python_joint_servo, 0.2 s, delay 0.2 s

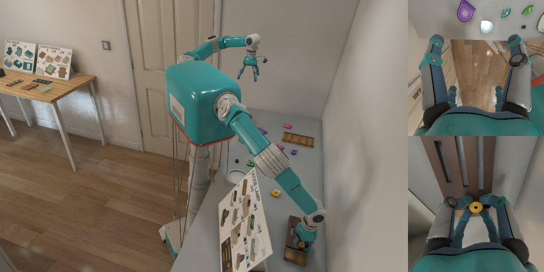R joints -32 88 -21 80 -76 40 -111, 136 -702 64, 1 0 -100, -9 -100 0, 22, tips 0 -17 124, 18 0 124, 0 18 124, -18 0 125. L joints 87 53 -58 104 -78 104 -18, 423 176 439, 0 0 -100, 0 -100 0, 126, tips 0 73 123, 73 0 123, 0 -73 123, -73 0 123. Torso joints 650. Base. Camera -541 -1082 1058, 38 73 -57, 89 -45 2
right.servo_j([-0.551, 1.542, -0.367, 1.400, -1.326, 0.693, -1.944])
right.gripper.move(0.022)
right.move_thumb(0.000, -0.017, 0.124)
right.move_index(0.018, 0.000, 0.124)
right.move_middle(0.000, 0.018, 0.124)
right.move_ring(-0.018, 0.000, 0.125)
left.servo_j([1.524, 0.924, -1.008, 1.819, -1.360, 1.813, -0.320])
left.gripper.move(0.126)
left.move_thumb(0.000, 0.073, 0.123)
left.move_index(0.073, 0.000, 0.123)
left.move_middle(0.000, -0.073, 0.123)
left.move_ring(-0.073, 0.000, 0.123)
torso.move(0.650)
base.move(0.000, 0.000, 0.000)

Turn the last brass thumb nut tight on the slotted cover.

right.servo_j([-0.552, 1.542, -0.367, 1.399, -1.325, 0.692, -1.942])
right.gripper.move(0.004)
right.move_thumb(0.000, -0.003, 0.117)
right.move_index(0.000, 0.000, 0.114)
right.move_middle(0.000, -0.001, 0.114)
right.move_ring(0.004, 0.000, 0.113)
